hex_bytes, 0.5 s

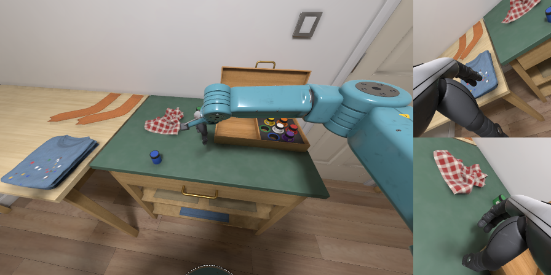R -17 365 381, 0 100 0, -28 0 96, 54, tips 15 12 125, 21 81 126, 4 81 125. L -495 267 62, 0 100 0, 12 0 -99, 96, tips 15 12 123, 21 -106 124, 4 -106 125. Base. Head -7 45. Camera 467, 0 70 71, 100 0 0

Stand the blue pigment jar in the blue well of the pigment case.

DBB83C7F180E80469A700800800800800800800800800800800800800800800800000800800800800800800800800800800800800800800
